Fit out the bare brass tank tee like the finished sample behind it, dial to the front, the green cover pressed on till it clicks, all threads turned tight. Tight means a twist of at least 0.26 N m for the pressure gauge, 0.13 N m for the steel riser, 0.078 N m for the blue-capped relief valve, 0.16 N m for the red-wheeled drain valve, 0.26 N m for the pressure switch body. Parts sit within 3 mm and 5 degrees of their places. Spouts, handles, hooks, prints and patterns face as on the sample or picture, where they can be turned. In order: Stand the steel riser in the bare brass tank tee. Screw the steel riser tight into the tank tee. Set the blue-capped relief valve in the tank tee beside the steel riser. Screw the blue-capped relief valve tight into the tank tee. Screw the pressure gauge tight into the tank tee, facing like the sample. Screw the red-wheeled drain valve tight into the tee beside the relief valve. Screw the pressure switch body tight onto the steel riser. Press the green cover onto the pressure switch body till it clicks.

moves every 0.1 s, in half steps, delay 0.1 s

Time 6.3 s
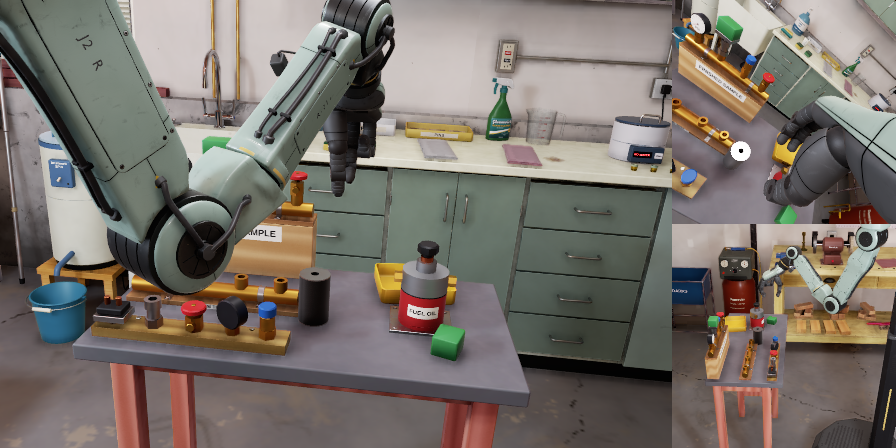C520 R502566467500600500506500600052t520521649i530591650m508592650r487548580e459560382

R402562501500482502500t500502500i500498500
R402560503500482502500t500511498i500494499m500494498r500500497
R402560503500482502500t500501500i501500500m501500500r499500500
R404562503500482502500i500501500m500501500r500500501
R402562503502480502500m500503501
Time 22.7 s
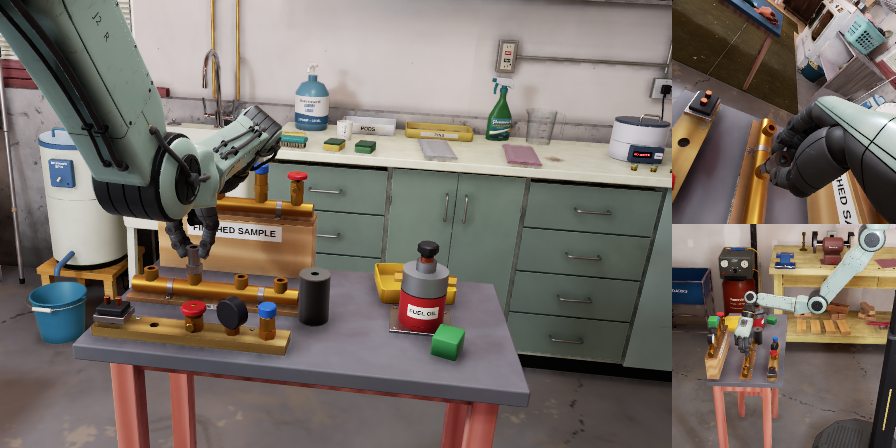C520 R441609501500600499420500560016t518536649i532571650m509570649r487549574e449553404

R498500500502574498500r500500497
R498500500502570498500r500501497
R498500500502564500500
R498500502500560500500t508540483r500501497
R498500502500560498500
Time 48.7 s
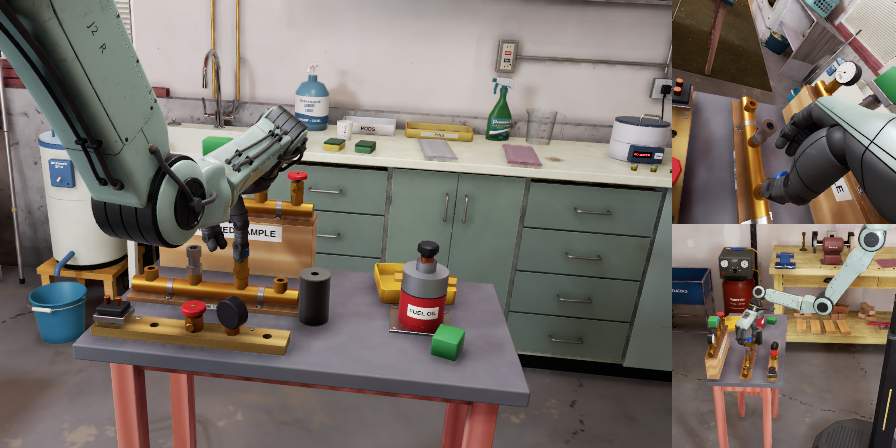C520 R454607502500600501427499569043t526522650i531583649m508583649r487549579e453552404

R510500531t495509498
R517500521t494504499
R507500518t494500500
R497500518t495497500
R513500515t497496501
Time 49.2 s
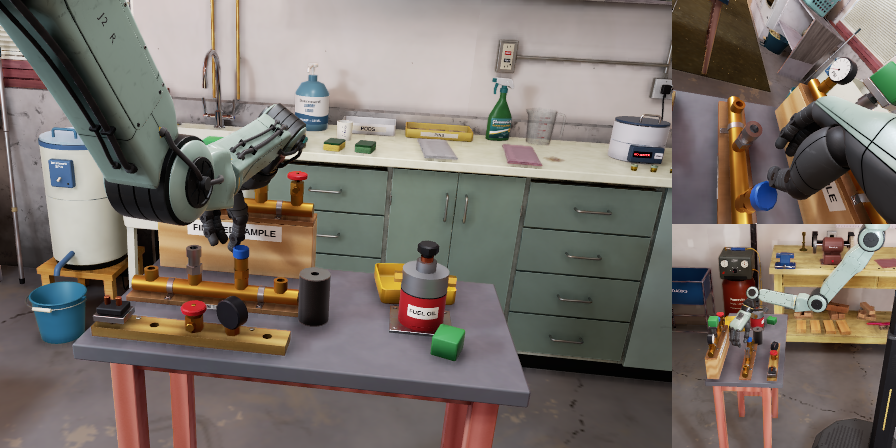C520 R455607509500600501427499569030t521534648i531583649m508583649r487549579e455548410

R535498508t499495501
R544498493
R543496479
R530498464
R515498457
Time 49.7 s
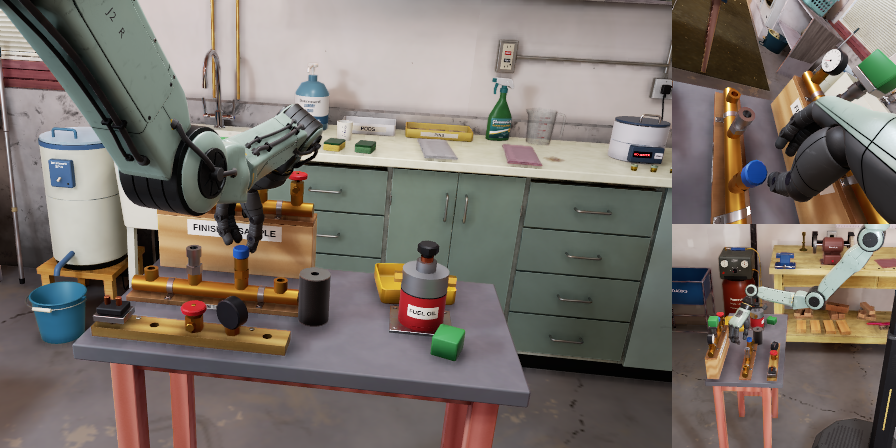C520 R465606508499600501427499569035t519529649i531583649m508583649r487549579e459548409

R497498456
R485496463
R487498479
R495500492
hold
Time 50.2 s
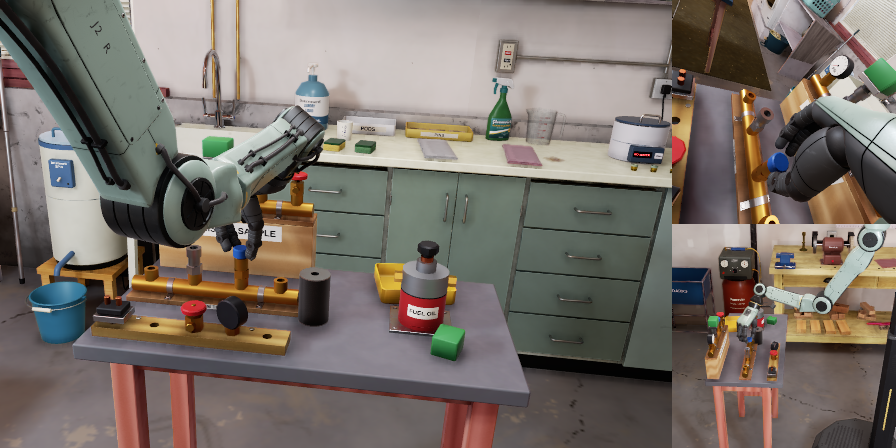C520 R463606499500600501427499569036t519529649i531583649m508583649r487549579e457553401

hold
R500502502t500502500m500499500
R500504500t500505500i500497500m500496500
hold
Rt501500500i500497500m500496500
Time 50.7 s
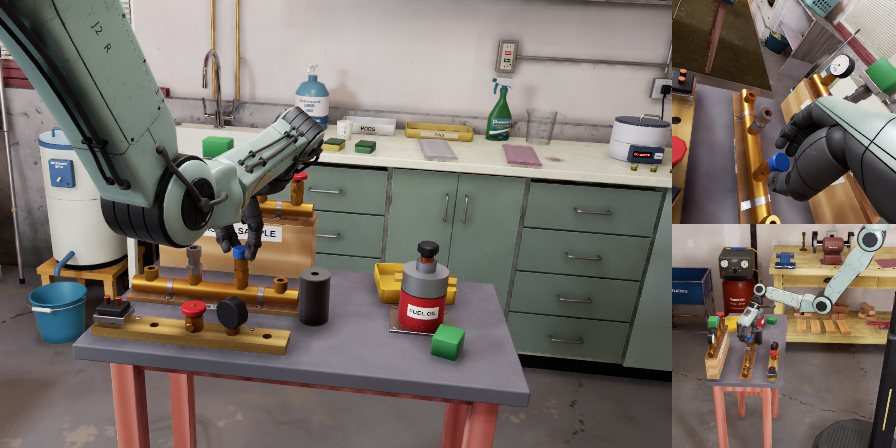C520 R464606499500600501427499569032t519531649i531582649m508581650r487549579e457553401

Rt500499500i500497501m500496501
R498502500500502500500i500497501m500496501
R498500500500508500500i500496500m500495500
R500500500500518500500i500494500m500494500
R500498500500534502500i500494500m500494500
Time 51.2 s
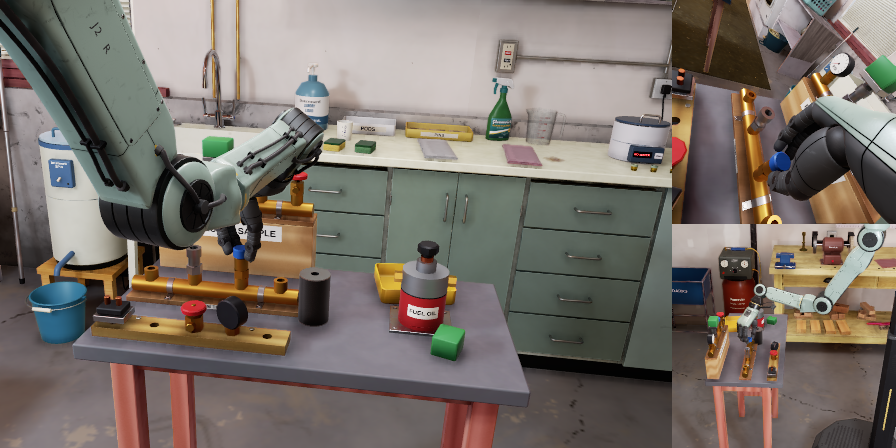C520 R463607499500600501432499574026t519530649i531576650m508575650r487549579e456554400

R500500500500548502500i500495500m500499500
R500500500500558500500i500496500m500500499
R500500498500564500500t502517496i499493497m499491496r500500499
R500500498500564500500t503531491i498486495m499483493r500500496
R500500498500564498500t505541484i497481492m499478489
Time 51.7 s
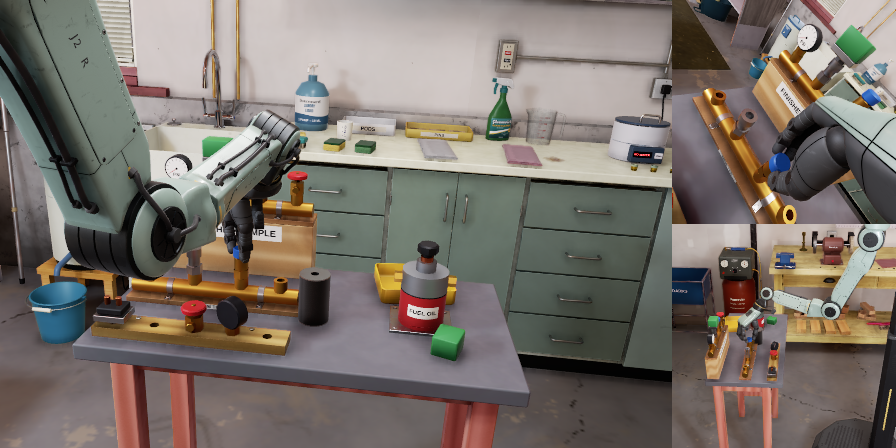C520 R463606499499600501474499597022t519532649i531572650m508573650r487549579e449559389

R500500500500562498500r500500496
R500500500500560500500t505540484i496481492m498477489r500500497
R498500498500560500500r500500497
R498500500500560500500r500501497
R498500500500560500500
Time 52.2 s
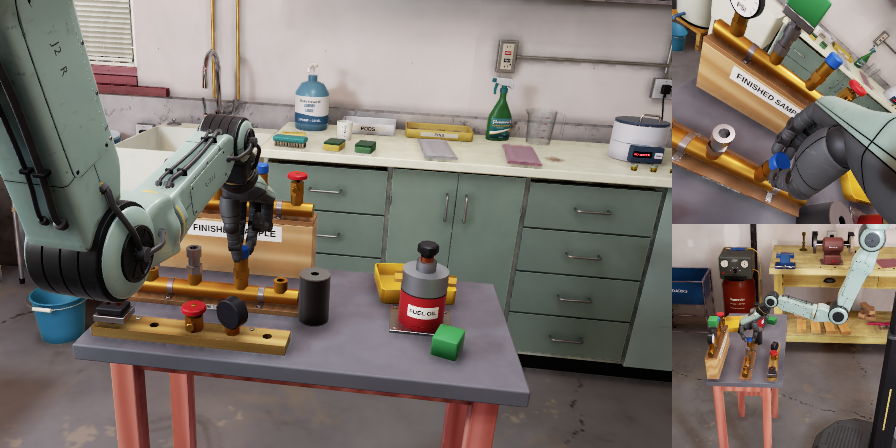C520 R464607499499600501531499595020t519533649i532571650m511573651r487549573e443561384

R498500500500560500500r500501497
R498500500498562500500
R498500500498564500500t506540484r500501497
R498500500498568500500
R498500500498570500500
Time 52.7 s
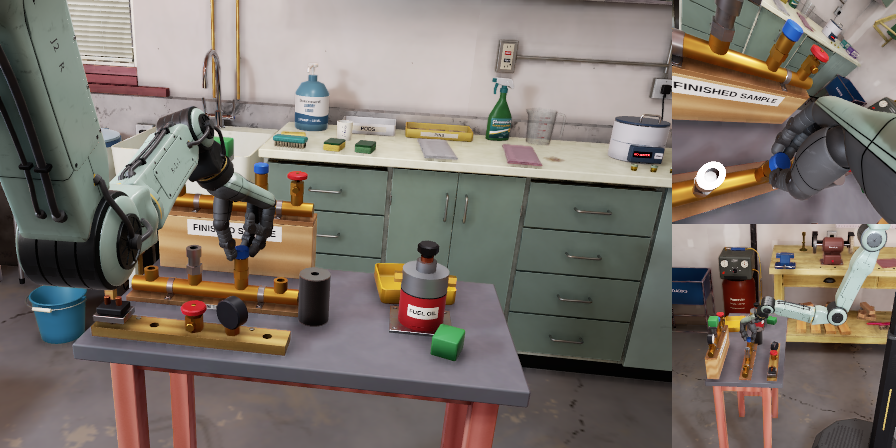C520 R464607499499600501579500562020t519533649i532571650m511573651r487550569e439559391

R498500500498572500500t507540484r500501499
R498500500498574500500
R496498500498576500500
R498498498498576502500t511540484i495483493m495475488
R500500498500500500500t516539485m495473487
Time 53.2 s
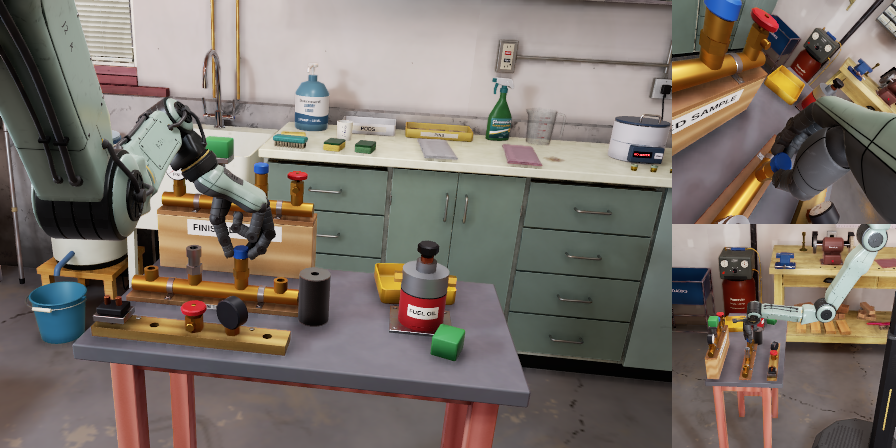C520 R464607499500600502600500497019t511534648i532569649m512575651r487552568e436550410

R500498498t519539485
Rt519539484m506479489
Rt515538484i495479492m506483491
hold
Rt509537486i495477491
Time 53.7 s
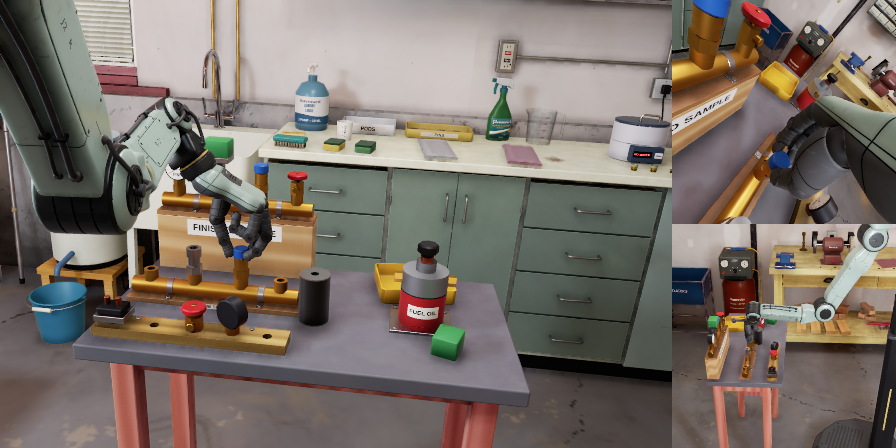C520 R464607498500600501600500505018t519534648i532574651m507569650r487552567e436553405

R499500510t505518495i498488496m501491496
R499500512498502500500t501500500i501500500m502500500
R499500514t501499500m502501500
Ri500501500m501501500
R497500512500498500500t501500500i500501500
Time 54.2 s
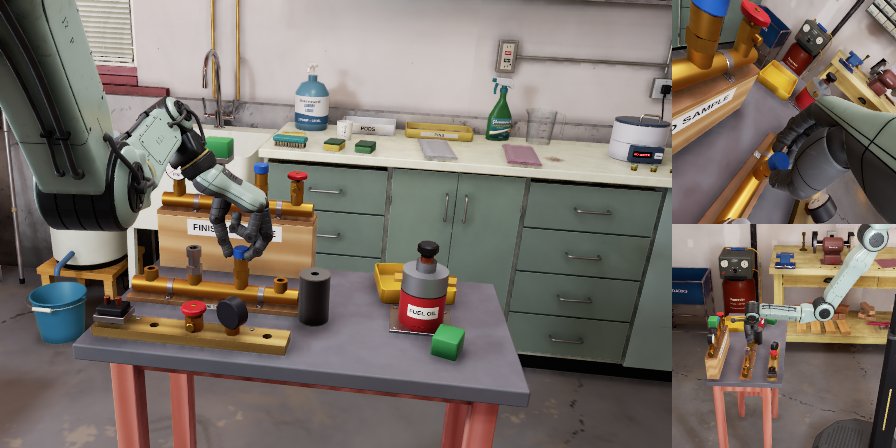C520 R464607498500600500600500504023t518531649i532575651m507573651r487552567e436552407

Ri500502500m500499499
R498498504500488500500t502497499i500506499m501503498r500499501
R498498504502472500500t502494499i499508499m501509498r500498506
R498500502500454500500t502493500i499508500m501511498
R500500500500436500500t500497500i499504500r500499507
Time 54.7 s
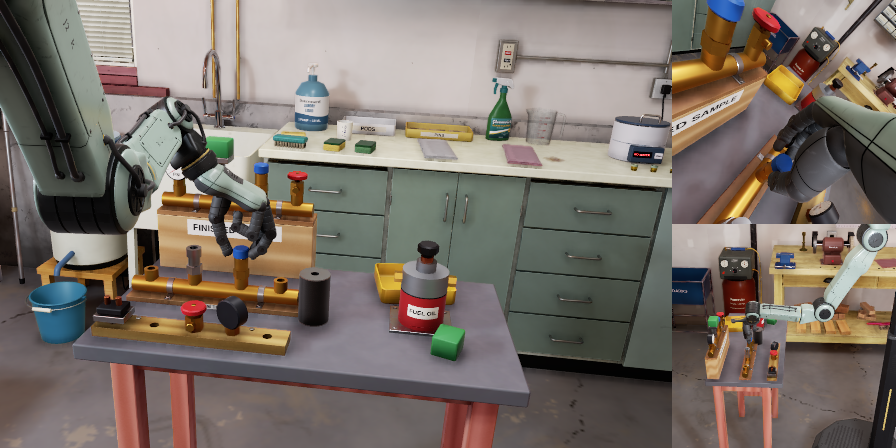C520 R464607500500600500598500519035t520527648i531581650m508580649r487550571e437554402

R500500500502428500500t500502500m500503500r500499506
R500500498502428500500m500499501r500499506
R500500498500430500500
R500500500500434500500
R500500502502438502500t499501501
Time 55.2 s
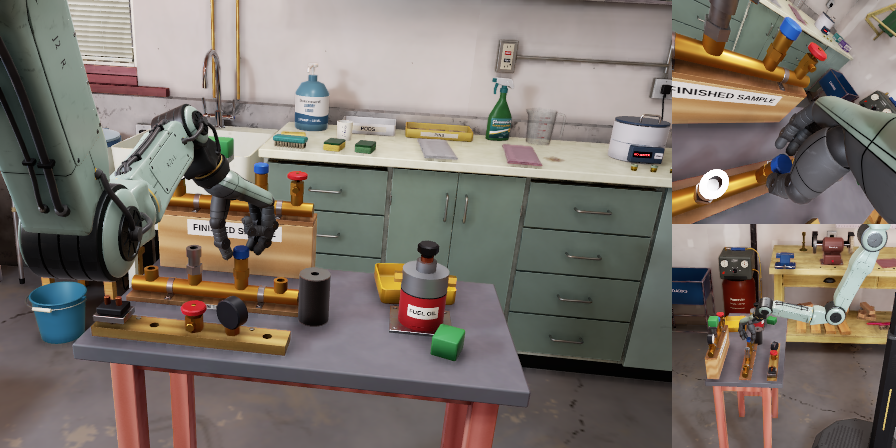C520 R464606499500600500566500575038t520528648i531584650m508584650r487548579e441560388

R500500502502442502500
R500500500500442500500
R502500500500442500500t500501500
R502500500500442502500
R500500500500440502500
